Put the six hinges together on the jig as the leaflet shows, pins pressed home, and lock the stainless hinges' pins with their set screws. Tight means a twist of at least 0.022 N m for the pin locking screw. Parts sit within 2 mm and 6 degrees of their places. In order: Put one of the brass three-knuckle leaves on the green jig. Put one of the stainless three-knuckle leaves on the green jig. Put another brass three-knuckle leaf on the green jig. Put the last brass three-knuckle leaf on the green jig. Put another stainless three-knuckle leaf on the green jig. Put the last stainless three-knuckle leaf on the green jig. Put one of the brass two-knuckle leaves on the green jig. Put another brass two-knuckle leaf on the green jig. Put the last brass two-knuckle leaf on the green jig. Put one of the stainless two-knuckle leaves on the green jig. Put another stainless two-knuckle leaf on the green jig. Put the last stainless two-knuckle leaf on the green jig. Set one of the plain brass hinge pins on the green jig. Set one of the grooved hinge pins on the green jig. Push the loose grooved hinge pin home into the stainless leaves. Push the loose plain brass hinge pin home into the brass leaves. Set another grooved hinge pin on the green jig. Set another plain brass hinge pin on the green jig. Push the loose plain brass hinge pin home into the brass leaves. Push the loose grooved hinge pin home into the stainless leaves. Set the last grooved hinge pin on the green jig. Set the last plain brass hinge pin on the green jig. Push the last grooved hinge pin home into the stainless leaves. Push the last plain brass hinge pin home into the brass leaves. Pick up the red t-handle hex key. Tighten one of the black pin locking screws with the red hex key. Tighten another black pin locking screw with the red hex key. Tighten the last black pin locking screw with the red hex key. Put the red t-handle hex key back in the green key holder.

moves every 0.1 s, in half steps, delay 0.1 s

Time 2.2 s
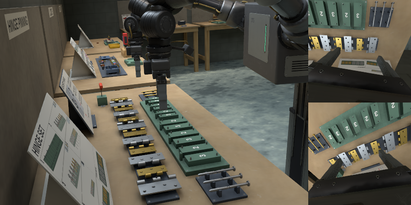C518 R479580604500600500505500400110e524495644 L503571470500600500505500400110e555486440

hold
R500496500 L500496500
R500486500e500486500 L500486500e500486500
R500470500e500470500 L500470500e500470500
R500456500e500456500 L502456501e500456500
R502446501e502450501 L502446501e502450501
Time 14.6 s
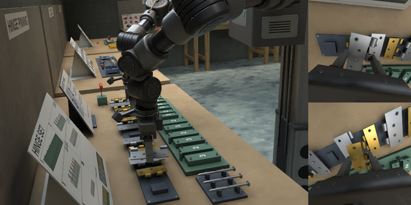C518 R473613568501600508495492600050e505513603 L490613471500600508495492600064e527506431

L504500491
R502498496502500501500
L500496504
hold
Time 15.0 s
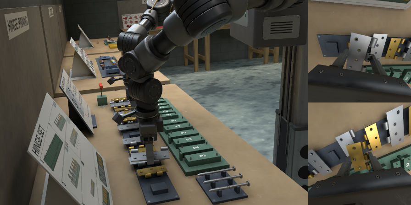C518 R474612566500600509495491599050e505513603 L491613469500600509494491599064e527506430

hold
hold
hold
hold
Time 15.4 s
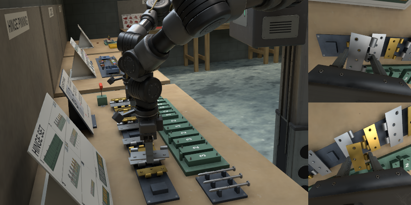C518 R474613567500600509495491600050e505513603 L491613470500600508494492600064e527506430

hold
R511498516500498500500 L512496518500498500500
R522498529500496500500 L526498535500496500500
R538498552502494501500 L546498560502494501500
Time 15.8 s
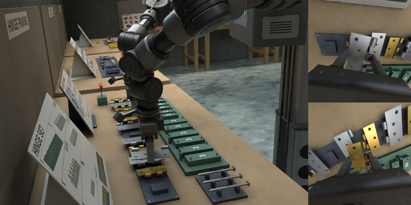C518 R475613568500600509494491599050e505512604 L493613472499600508493492599064e527506430

R552498571502492501500 L560498577502492501500
R561498584504488502500 L570496590502490501500
R564500587503488499500 L570496594503490499500
R566500588504488500500 L570498594503490499500e468518543
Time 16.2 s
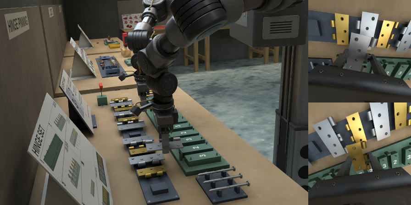C518 R485612582498599511488489599050e502510620 L504613487498600509488491599064e525509433

R564500587504490500500 L571500592503490499500e463522554
R564500583504490500500 L571500592503490499500e459522563
R559500579503490499500 L566498588503490499500
R547506562503490499500 L556504572503492499500
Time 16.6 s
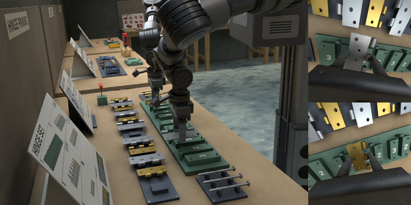C518 R497613598497599513481487597050e503509637 L518613505498599511481489597064e518513442

R530514542503494499500 L539510550502494501500
R515522520 L523520528
R505522504 L509524508
R501514498 L501516498
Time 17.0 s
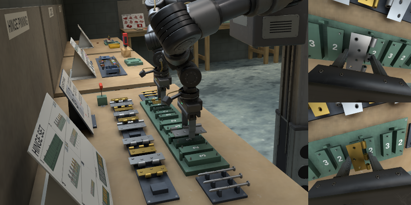C518 R503616606497599514477486596050e504510645 L525616514497599511477488597064e514518452

hold
L500498500
hold
hold
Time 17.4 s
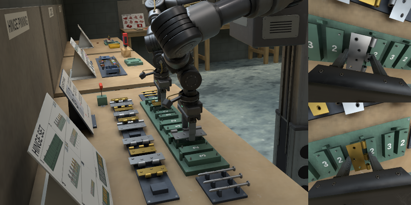C518 R503617606497599514477485596050e504512645 L525617514497599512477488597064e514520452

R500500500
hold
hold
hold
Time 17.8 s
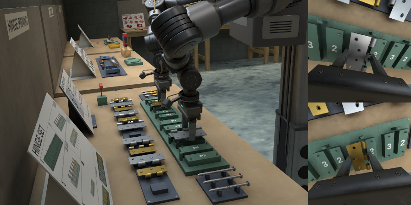C518 R503617606497599514477485596050e504512645 L525617514497599512477488597064e514520452

R501504503498500499500 L499504502
R498512504 L498512504502500501500
R499516502498502499500 L498516504
R498518499 L500516500
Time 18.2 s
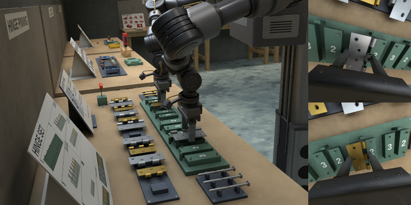C518 R503619607497599513477486596050e505513645 L525619515497599512477488597064e514521452

R500516500 L500514500
R500514500 L500512500
L501508498
R501504498500500500510 L501504498500500500510
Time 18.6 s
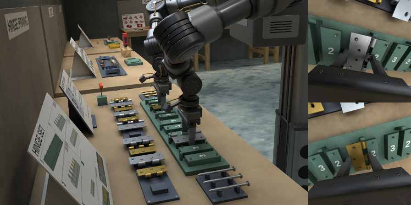C518 R503622606497599513478487597050e505515645 L525622515497599512477487596064e515524452

R501500498500500500509 L501502498500500500508
hold
hold
hold
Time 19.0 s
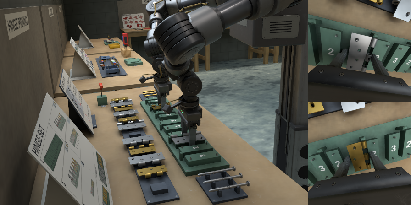C518 R503622606497599513478487597059e505516645 L525622515497599512477487596072e516524452

hold
hold
hold
R499500502
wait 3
R498482499e495480496 L500484500
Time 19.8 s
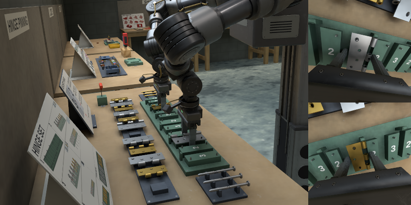C518 R503622606497599513478487597059e505516645 L525622515497599512477487596072e516524452

R493466501 L495468498
R464460506498500499500 L471460492498500499500
R434466517 L443462486e491450492
R406478524496500498500 L417476481498500499500
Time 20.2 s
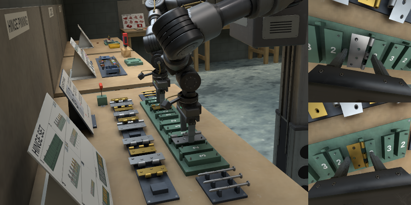C518 R500617607497599513478487597059e504511646 L523617514497599512477487596072e515520451

R395492526496500498503 L403490477496500498489
R390500526 L398498473
R390500526497498501500 L397500472496500500500
R393500525497498501500 L401502472
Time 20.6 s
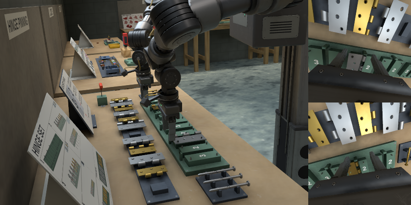C518 R480614612499599511478489597060e504508647 L505614510498599510477490597066e514513450

R397500525497500501500 L406500474497500501500e487486520
R417506520497500501500 L427506481
R439512515 L451512487498500499500
R469520506 L478520495
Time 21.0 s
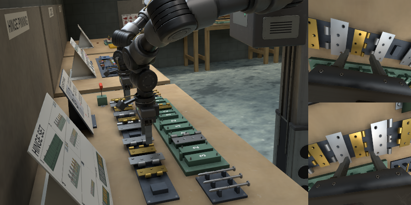C518 R460615617499600509477491597062e503510639 L486615504498600509477491597061e511511454

R490522502 L493520497
R500516500 L501514498
hold
hold
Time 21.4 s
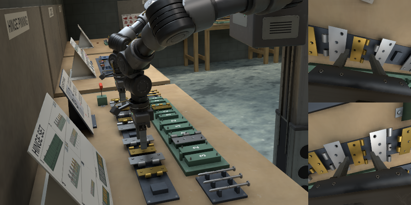C518 R456619618499600508477492597062e503515635 L484618504499600508477492597061e511514456

hold
hold
R502514501 L502516501
R502530501 L502530501
R503538499 L502538501
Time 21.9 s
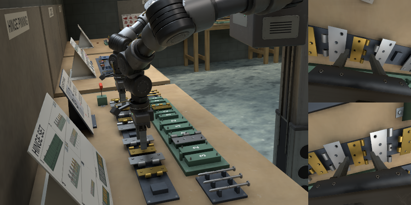C518 R456619618498600508477491597062e503515635 L484619504499600508477492597061e511514456

R500534500 L499532502
R500520500 L500522500
hold
hold
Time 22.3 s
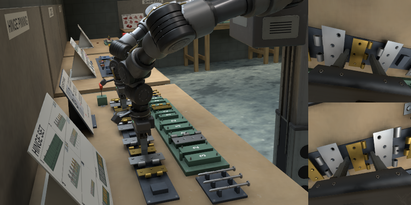C518 R456626617499600508477492597062e504521632 L484626504499600508477492597061e511519458

R502500501
R500500500500500500460 L500498500499500502460
R500500500500500500460 L500500500500500500460
R500500500500500500460 L500500500500500500460
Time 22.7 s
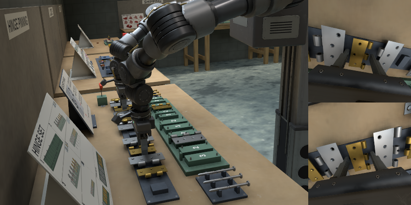C518 R457626617498600508477491597062e504521632 L484626504498600508477492597061e511519457

R500500500500500500460 L500500500500500500460
R500500500500500500490 L500500500500500500490
R500500500500500500490 L500500500500500500490
R500500500500500500490 L500500500500500500490
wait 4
R500490500 L500482500
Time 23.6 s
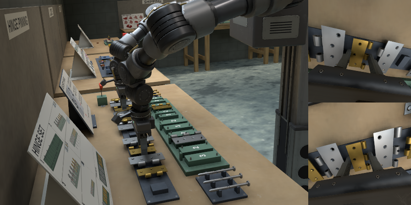C518 R457626617498600508477491597050e504521632 L484626504498600508477492597050e511519458

R500480500 L501460503
R502460501 L506436520
R507446503 L516430544502500501500
R522440510 L526448575e481472533
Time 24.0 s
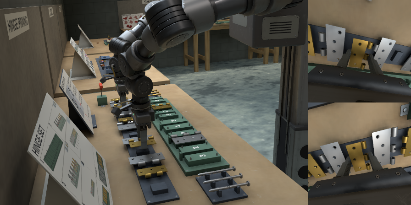C518 R457621617498600508477491597050e504518634 L484617506498600508477492597050e511515456

R543452517500500500500e504460570 L533478598e476494559
R559470524502500501500 L537496610503500499500e474508574
R568490530 L537500615
R573498528503500499500 L536498612504500502500
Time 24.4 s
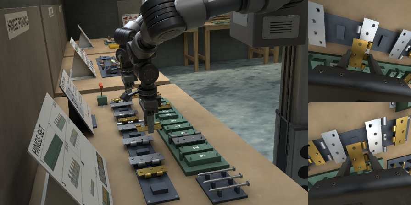C518 R465613621497600509477490597050e504509646 L491613525498600510477490597050e507512466

R576498527 L539498611
R574498526504500500500 L538500606504500502500
R575500529 L539500611
R575500529504500502500 L537498610504500500500
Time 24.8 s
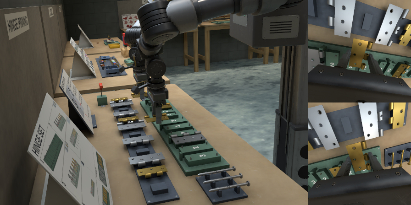C518 R480613626497599512477488597050e508508659 L498613547497599511477488597050e503516483

R573500528 L536498612
R564502524503500499500 L537498610e505508603
R551504518 L537500606502500501500e510508601
R532510512 L530504585504500502500e512508582
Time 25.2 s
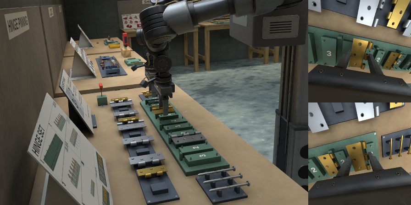C518 R493613632497599513477486596050e512508667 L505613569497599513477487596050e503519502

R517516505 L522512560e513514556
R506518501 L510520531
R501518498502500501500 L504524511
L500516500
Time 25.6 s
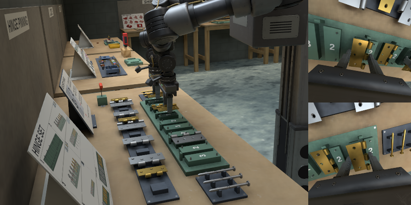C518 R497616633497599514477486596050e513510669 L509616580497599514477486596050e506521515

hold
hold
hold
hold
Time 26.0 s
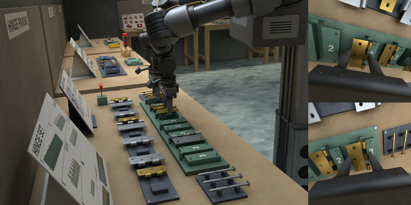C518 R496617633497599514477485596050e513511669 L509617580497599514477485596050e506523515

hold
R500506500 L502504501
R500512500503500499500 L502510501
R502516501e495508487 L504516502
R503516499502500501500e495506487 L502516501
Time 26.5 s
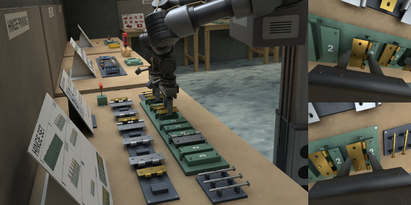C518 R496619633497599515477485596050e513512668 L509618580497599514477485596050e507524515

R502516501 L500514500
R500512500 L498512499
R500506500 L500508500
R500502500500500500510 L502504501500500500510
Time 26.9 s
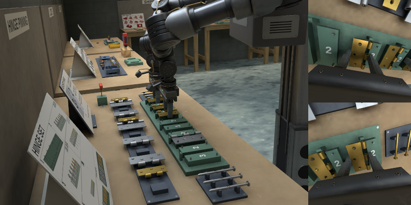C518 R497622633497599515477484596050e512513667 L509621580497599514477485596050e507526516

R500500500500500500509 L502500501500500500509
hold
hold
hold
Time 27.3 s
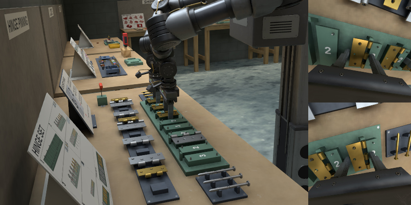C518 R497622633497599515477484596059e512514666 L509622581497599514477485596059e507526516

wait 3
R500484500 L501484498
R496468500 L495468496
R469460502 L472460485
R438464506498500499500 L443464471497500501500
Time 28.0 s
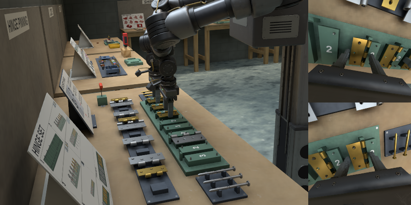C518 R496619633496599515477484596059e512511667 L509619580497599514477485596059e507524515

R410478506496500498500 L421478461496500498500
R396492509495500498516 L406492454495500498516
R391500509494500499500 L405500452
R391500509494500499500 L405500452496500500500
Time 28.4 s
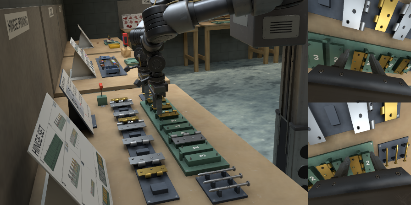C518 R481614634498599513477487596061e510508664 L495614574497599512477488596059e504519511

R396498509496500500500 L405500452496500500500
R401498507496500500500 L413500455496500500500
R421506507 L431506463
R446514504497500501500 L453512477497500501500
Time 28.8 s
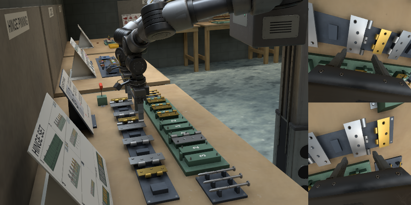C518 R460614636499600509477491597075e506511653 L477614564498600509477491597075e504517510

R472520503 L475520487
R490522502 L493520497
R499514502 L502514501500500500500
hold
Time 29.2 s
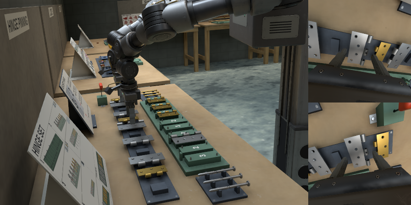C518 R452618637499600508477492597075e505516644 L470618561498600508477492597075e505519513

hold
hold
R500500500
L500500500
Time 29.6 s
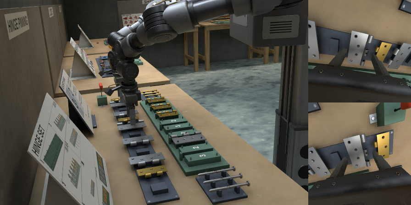C518 R452618637498600508477492597075e505517644 L470618561498600508477492597075e505519513

hold
hold
R501516498 L500514500
R499530497 L498530499
R499538497 L501538498
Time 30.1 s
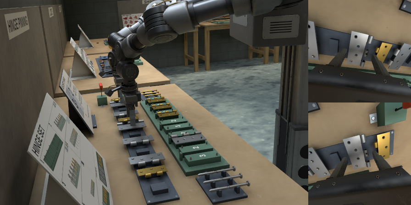C518 R452620637498600508477492597075e505517643 L470620561498600508477492597075e505520513

R499532502 L500534500
R502520501 L500520500
R500508500
hold
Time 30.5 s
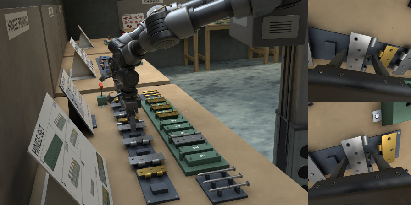C518 R452626637498600508477492597075e506523639 L470626561498600508477492597075e507525516

hold
hold
R500500500500500500460 L498500499500500500460
R500500500500500500460 L500500500500500500460
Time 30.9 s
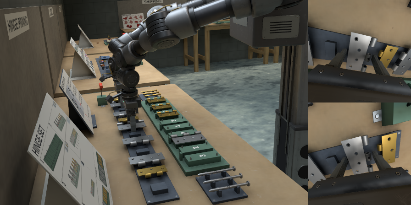C518 R452626637498600508477492597075e506524639 L470626561498600508477492597075e507525516

R502500501500500500460 L500500500500500500460
R502498501500500500460 L502500501500500500460
R500498500500500500490 L500500500500500500490
R500498500500500500490 L500500500500500500490
